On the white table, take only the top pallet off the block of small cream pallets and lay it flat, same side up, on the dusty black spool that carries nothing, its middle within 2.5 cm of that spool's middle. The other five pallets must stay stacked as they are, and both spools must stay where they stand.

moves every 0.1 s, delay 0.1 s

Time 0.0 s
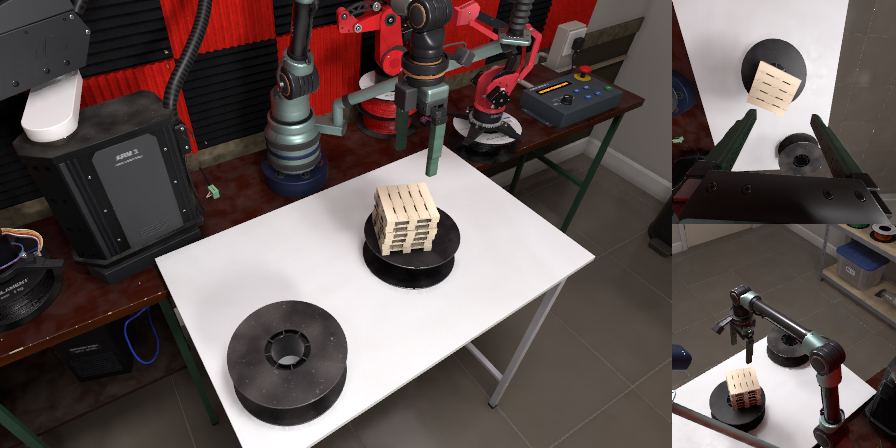C544 R537621412504600495545494411080

hold
R500502498499494500500
R501505495497485499500
R501508491495475499500
R501511487492467499500
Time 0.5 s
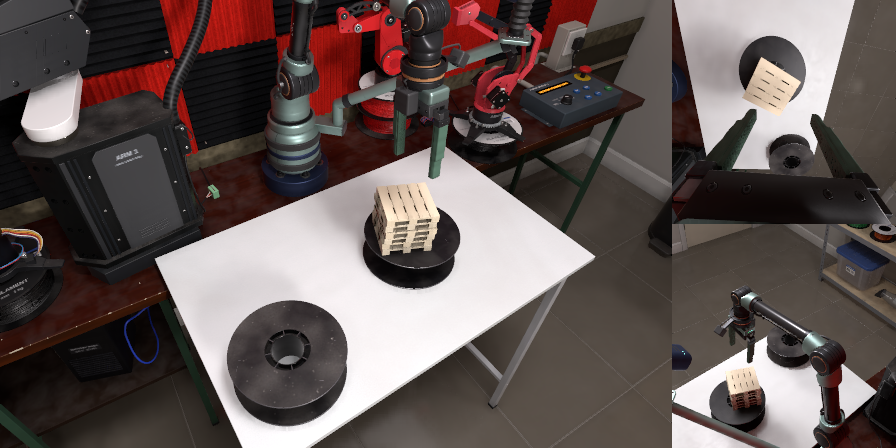C544 R537623410505600493558491419080

R501514485490461500500
R502515485489458501500
R502516484488457503500
R501517483487457504500
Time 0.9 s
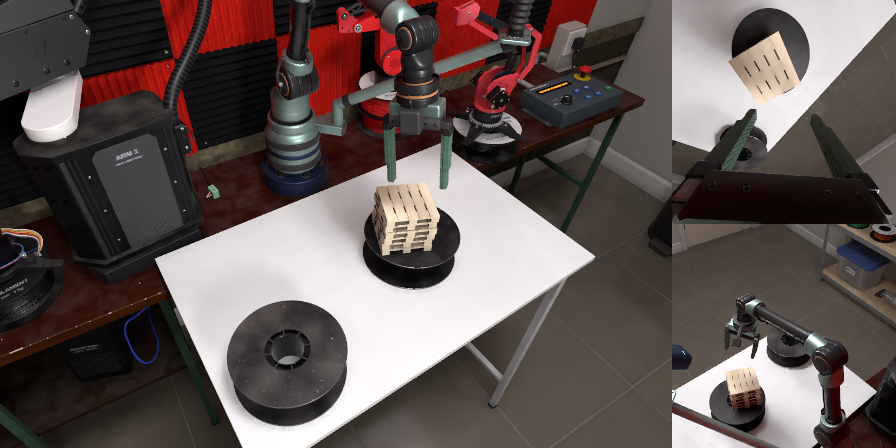C544 R538629404512598483593483467080

R501518484487458505500
R501518485486460506500
R500517487488465506500
R500514489490473506500
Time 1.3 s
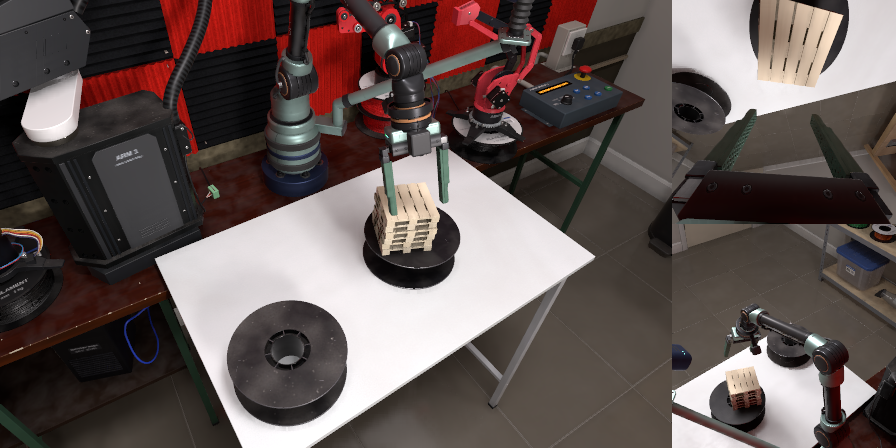C544 R539637397518594472595491529080

R500510492493482504500
R499506496496489502500
R499503498498495501500
hold
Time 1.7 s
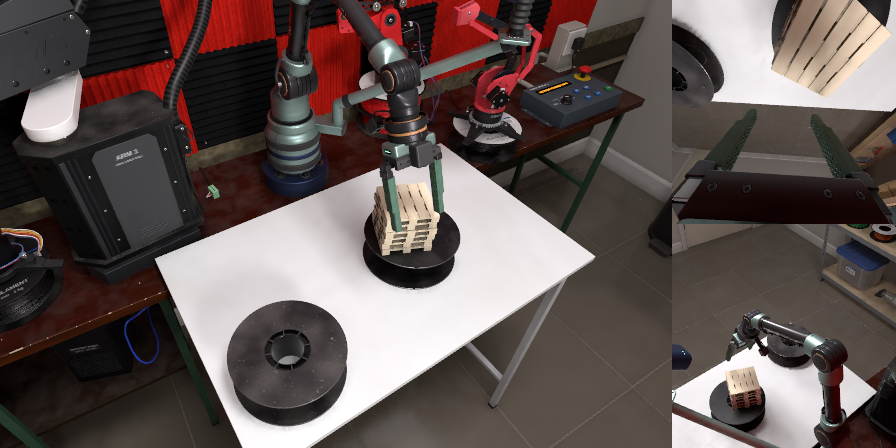C544 R539641395520593468585500552080

R500500500500500500500
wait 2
R500504500
R500510500
R500517501
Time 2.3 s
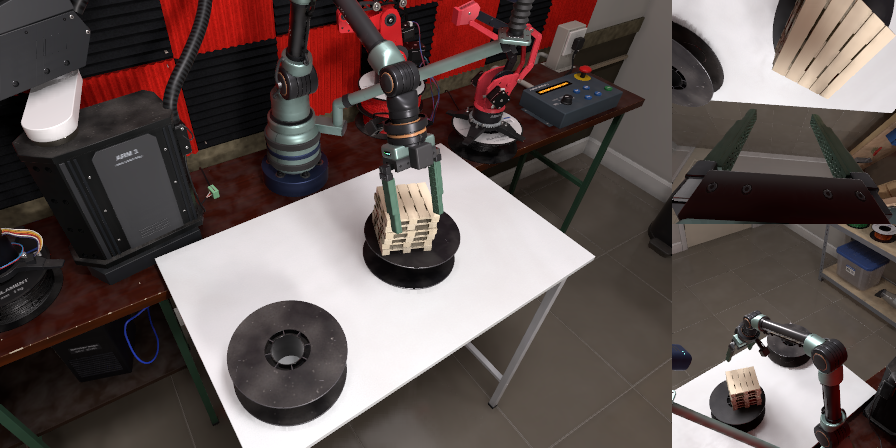C544 R539642395520593468585500552080

R500521502
R502519508500498500500
R505513516500497500500
R507506520500496500500
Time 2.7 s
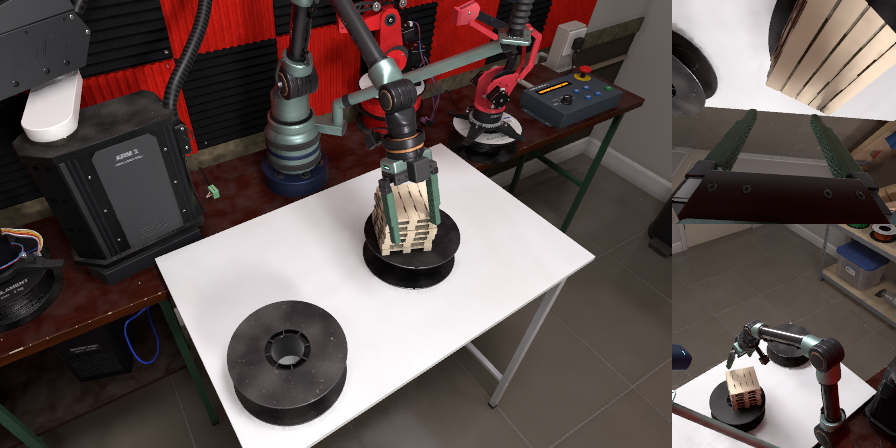C544 R540650397520593468584500554080

R507502520500496500500
R506496515500497500500
R503488506
R497481508
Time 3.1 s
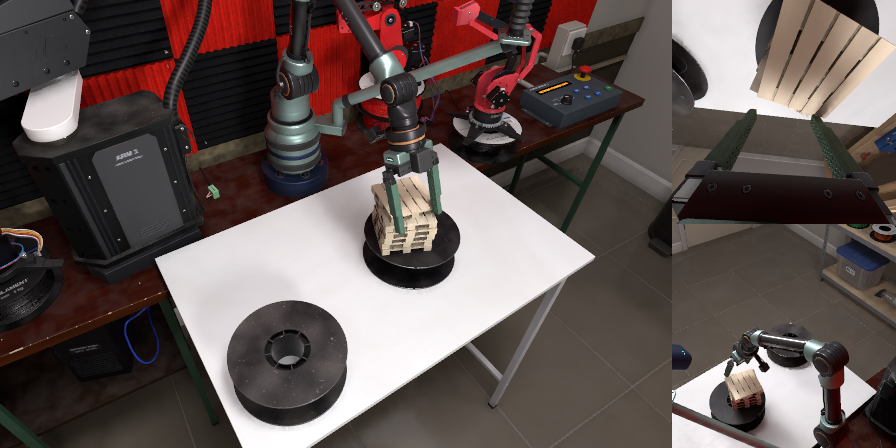C544 R542650404522593469582500558080

R490478517
R484482529
R478490539501501500500
R475498544
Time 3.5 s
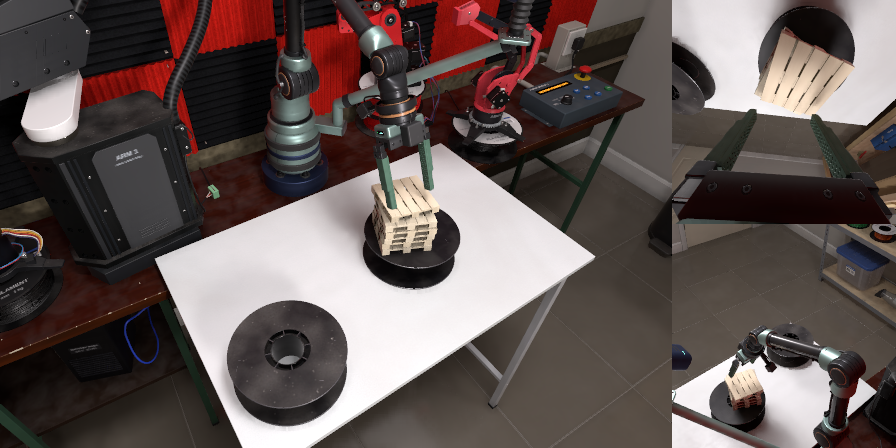C544 R537641413522592469582500558080

R474502545501500500500
R477503540501500500500
R482503533
R488503523
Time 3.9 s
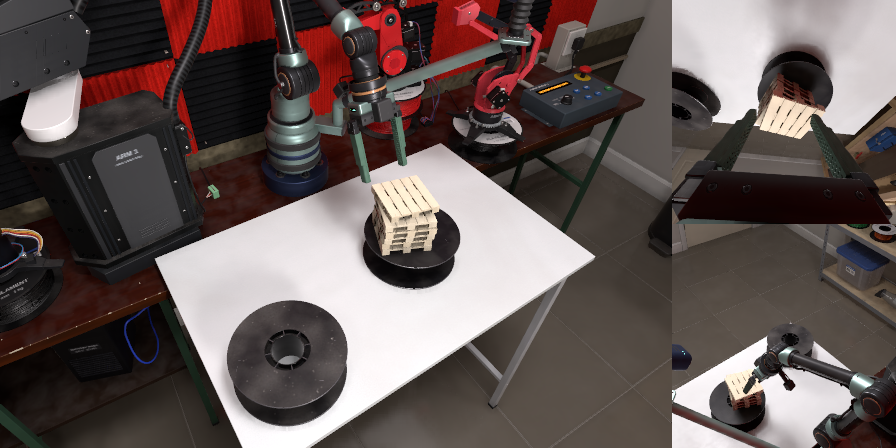C544 R526642431523592470582498557080

R493502513
R497501507
hold
hold
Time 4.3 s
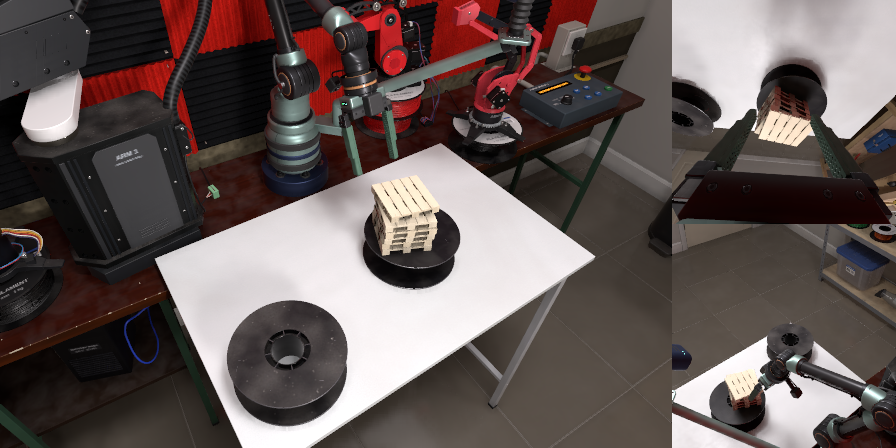C544 R523642436523593470582498557080

R500502500
R499508499500501500500
R498515498501503500500
R499519496501503500500
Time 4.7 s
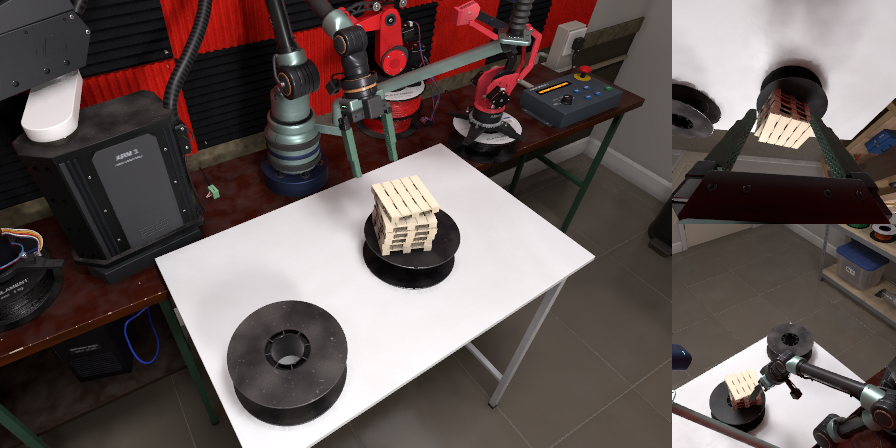C544 R523645436523593470582498557080

R502519493500503499500
R504515491
R504510491500501500500
R504505492
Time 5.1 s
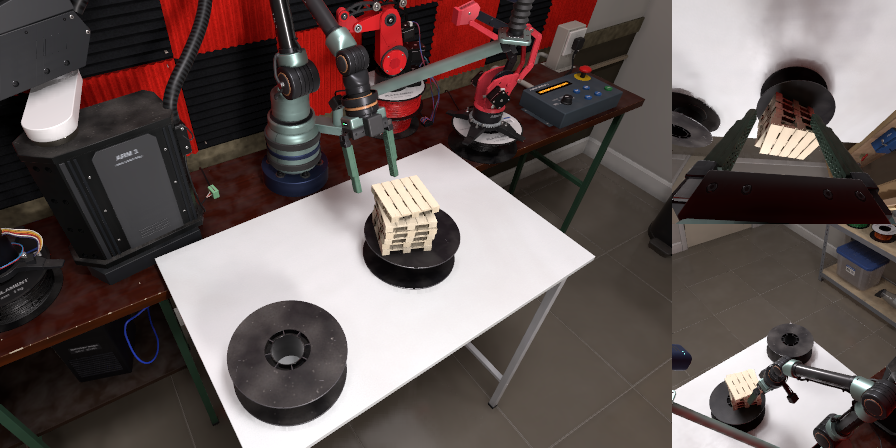C544 R524652433522593470584497553080

R503502495
R503500496
R502499496
R501500498
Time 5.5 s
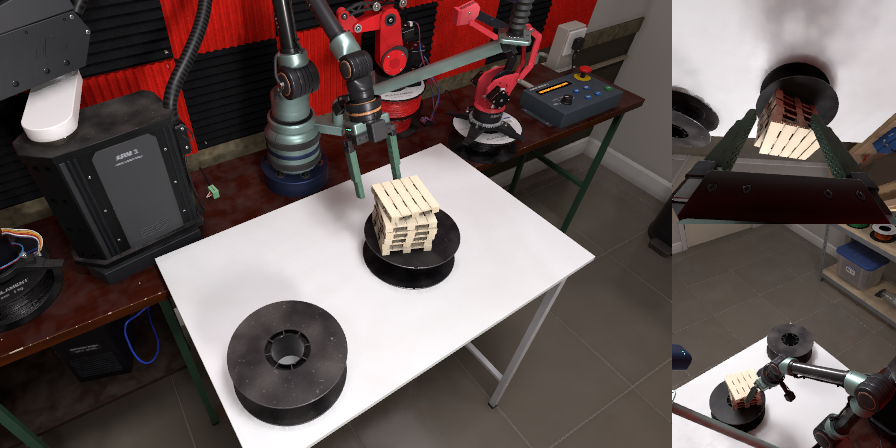C544 R525653431522593470585497553080

hold
hold
R500500500500500500495
hold
R500500500500500500495
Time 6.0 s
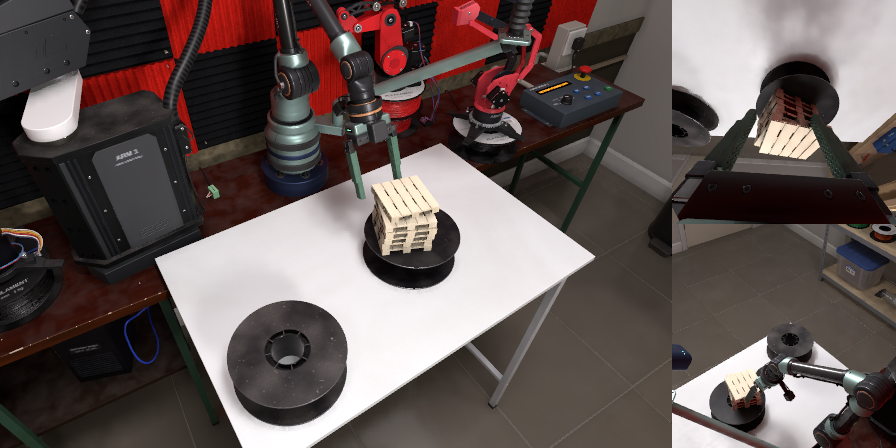C544 R526653430522593470585497553080

R500500500500500500495
hold
R500500500500500500495
hold
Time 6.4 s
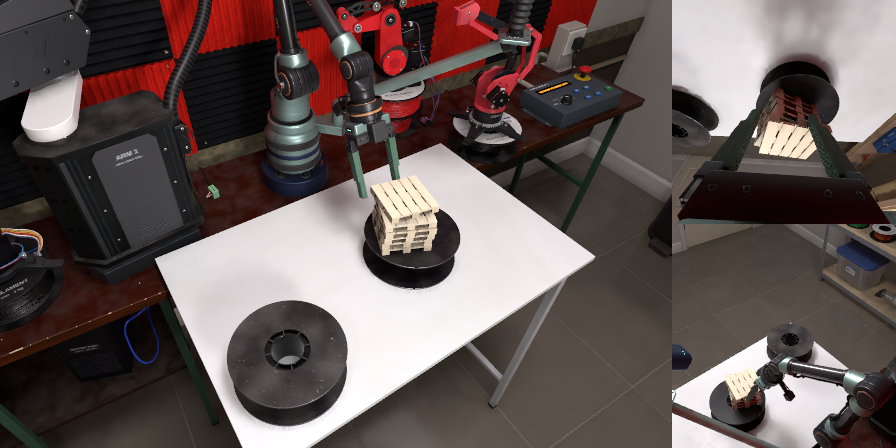C544 R526653430522593470585497553066

R500500500500500500495
hold
R500500500500500500495
hold
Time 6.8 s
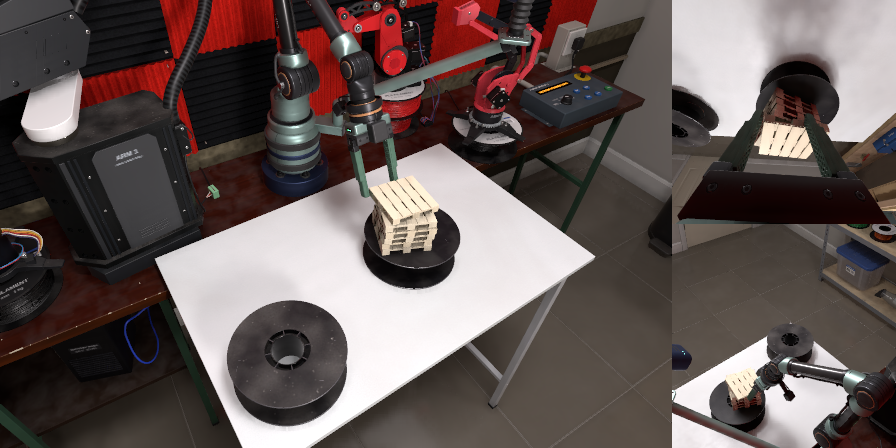C544 R526653430522593470585497553058

R500500500500500500495
hold
R500500500500500500495
R500500500500500500504
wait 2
R500495500
R499490499500501500500
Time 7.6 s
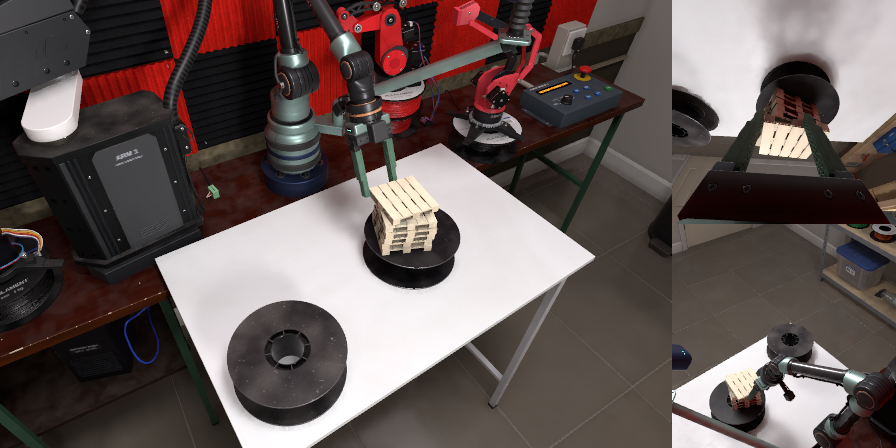C544 R526653430522593470585497553057

R495485492500504500500
R488483483500507500500
R479487471500511501500
R471495460501514501500
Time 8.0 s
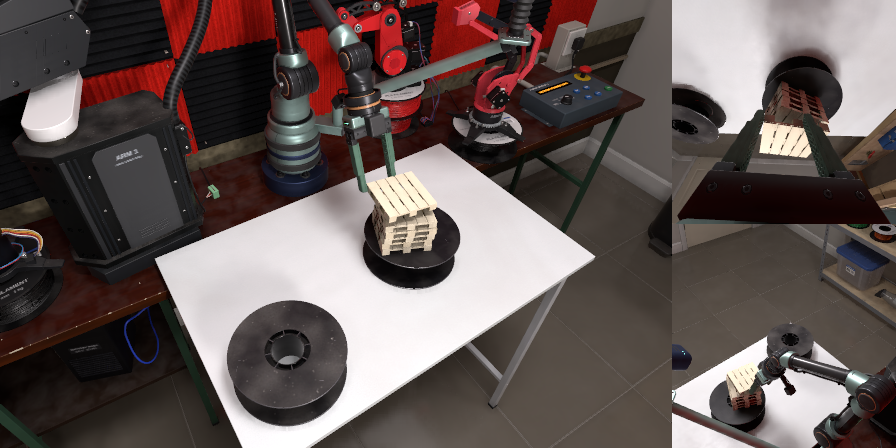C544 R523647427521593469587497549057

R466501455501516501500
R464504453500515501500
R464506454500514501500
R464508454500513501500
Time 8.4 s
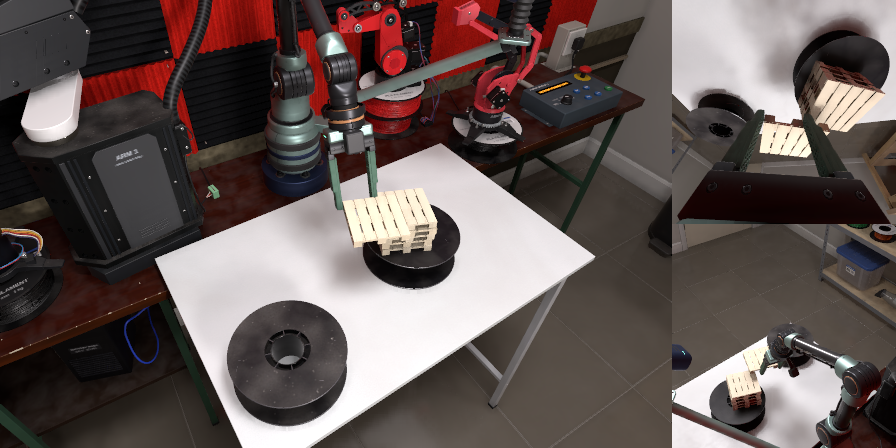C544 R511647409513594468596497529057

R464510454500512500500
R465512455500511500500
R466513456501510500500
R466515457501510500500
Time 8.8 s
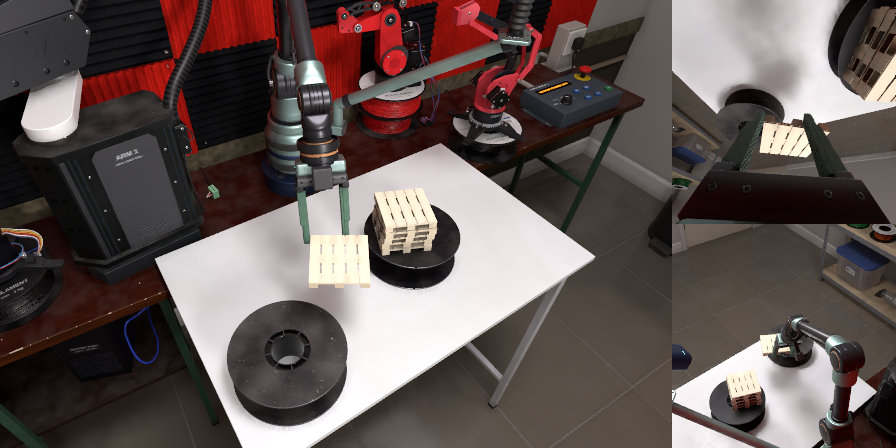C544 R497651390506594468599497511057

R467519458500509500500
R470523461500507500500
R476525468500505500500
R482525477499504500500
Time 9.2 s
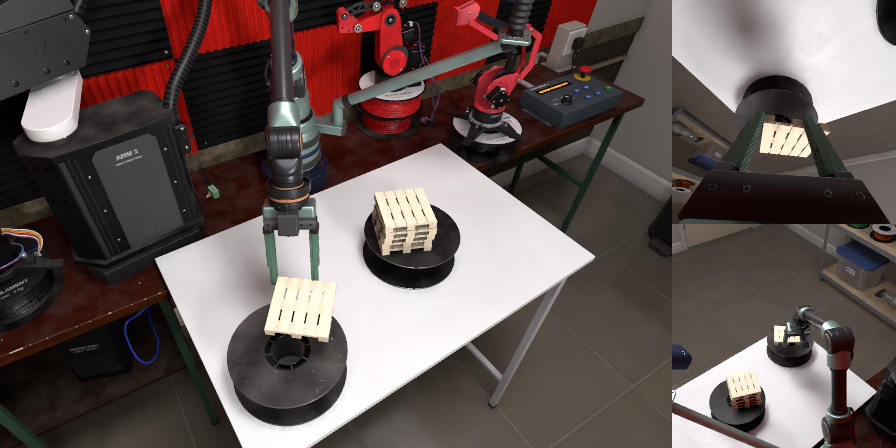C544 R484659372502595469600497498057

R489520487499502500500
R495514494
R498508499
hold
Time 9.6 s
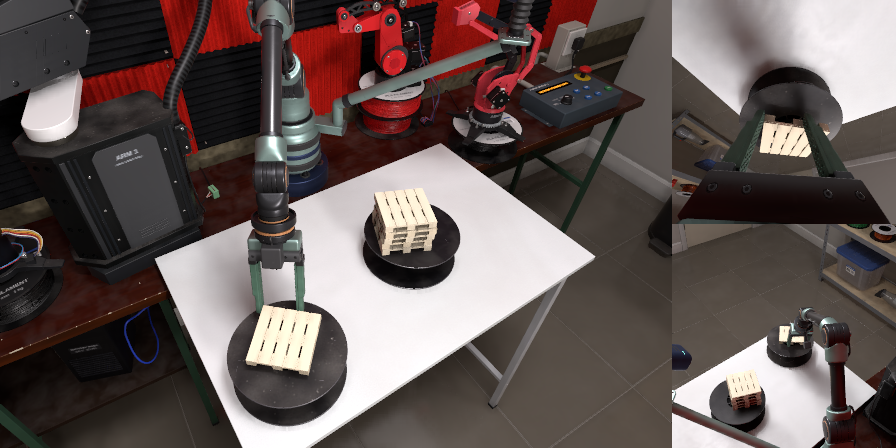C544 R479667365501595469600497494057

hold
hold
R500505499499500500500
R500509499497500500500
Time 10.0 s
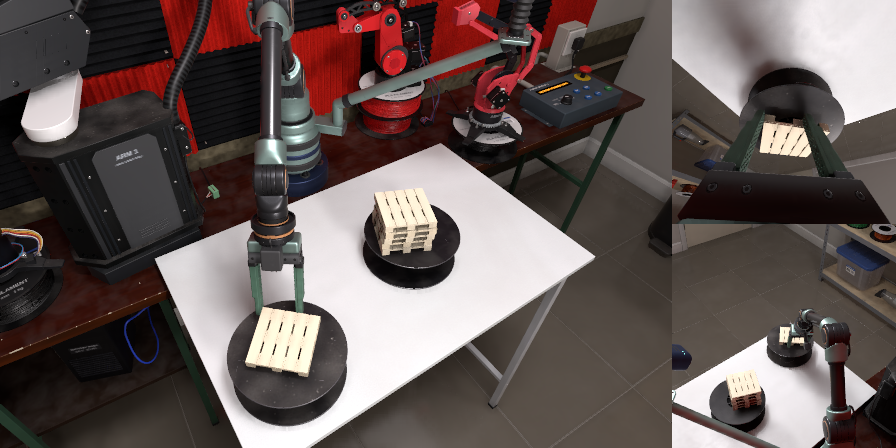C544 R479668365501595469600497494057

R500508500
R501505500
hold
R500501500
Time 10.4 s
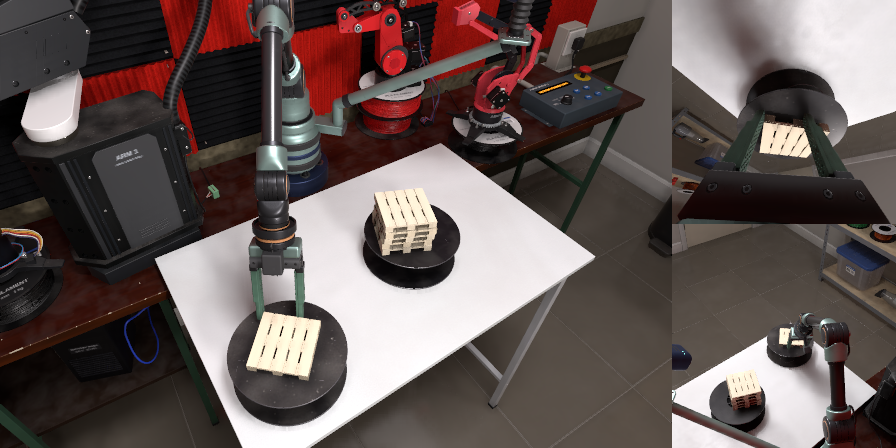C544 R479672365501594466600497494057

hold
hold
R500500500500500500510
hold
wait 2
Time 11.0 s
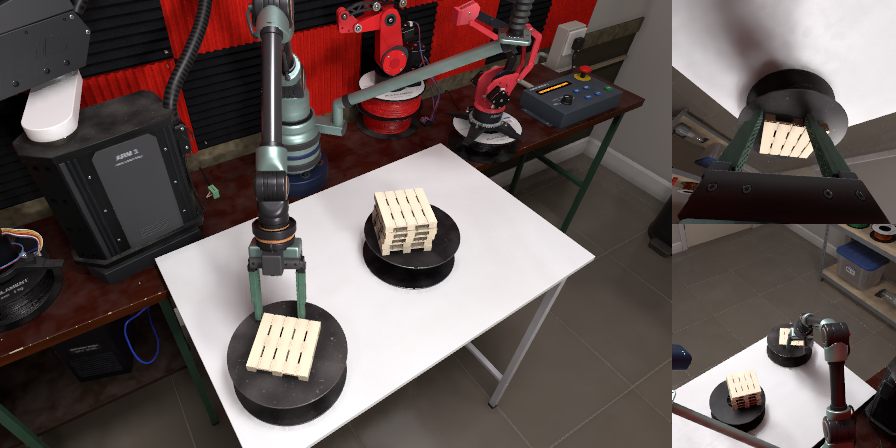C544 R479672365501594466600497495067

hold
R501498503
R501495507500500500503
R501487513
R501479518500500500506
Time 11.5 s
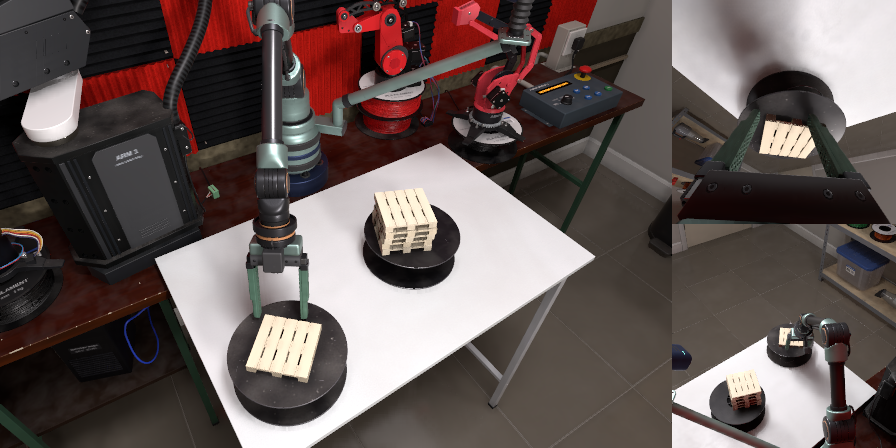C544 R479671367501594466600497495070

R501469520
R501463519500500500504
R501465516
R501473511
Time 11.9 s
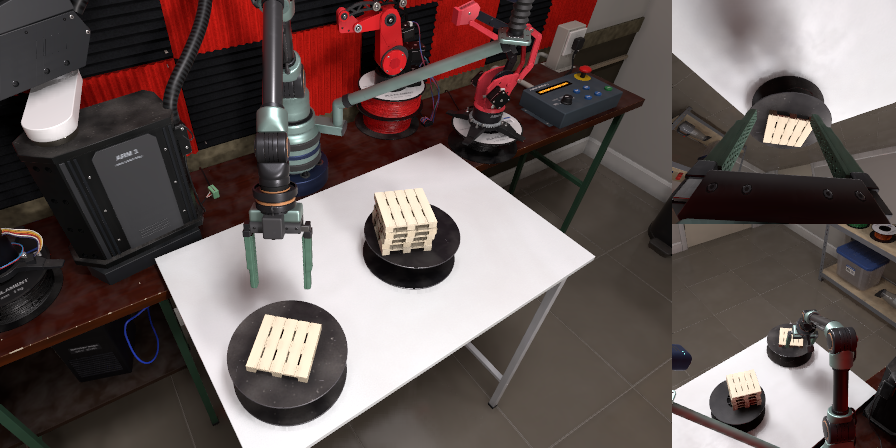C544 R480658375501594465600497495080

R501485505
R500494501
R500499500
hold
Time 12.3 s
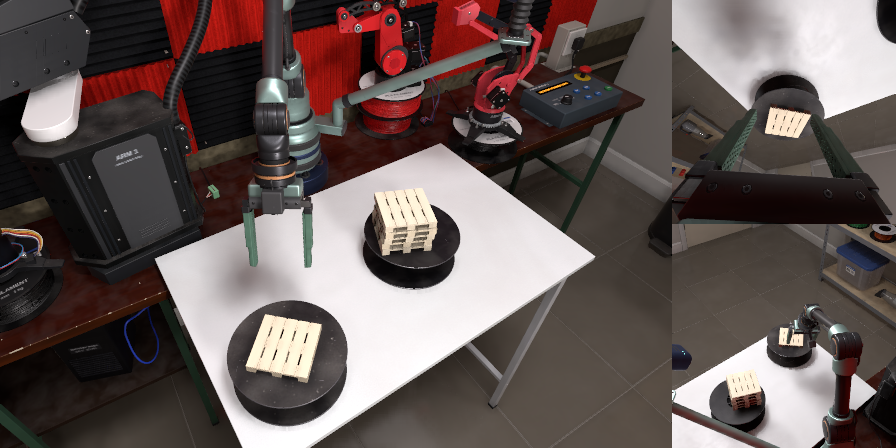C544 R480650378501594466600497495080

hold
hold
hold
hold
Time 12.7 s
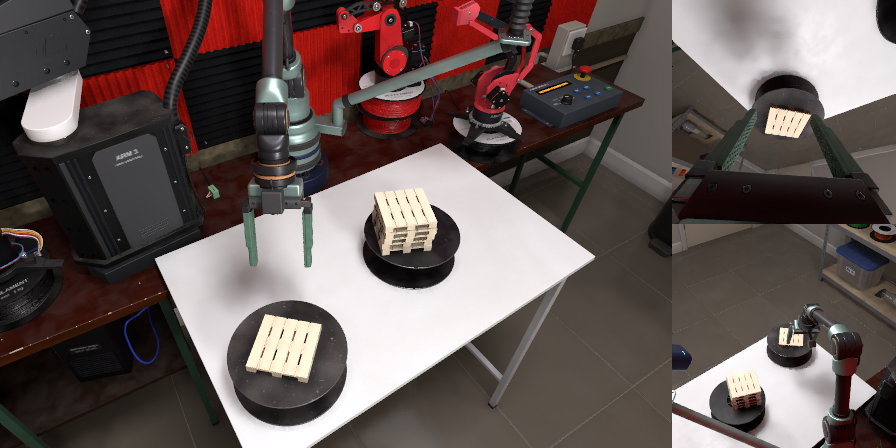C544 R480650378501594466600497495080

hold
hold
hold
hold
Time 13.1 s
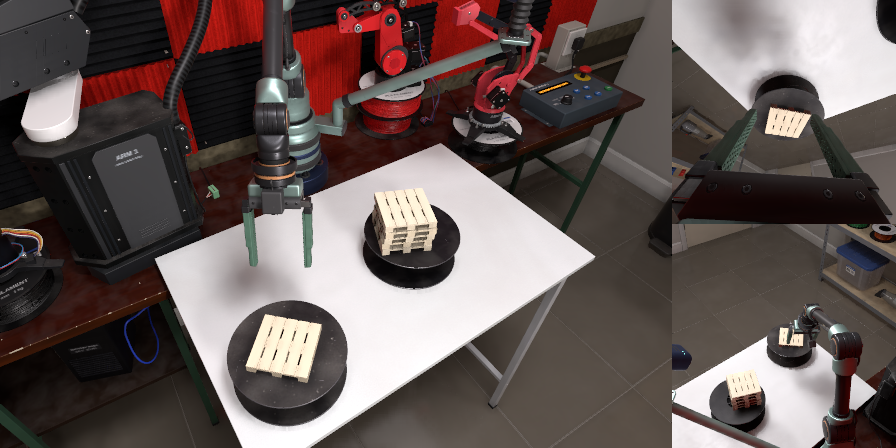C544 R480650378501594466600497495080

done
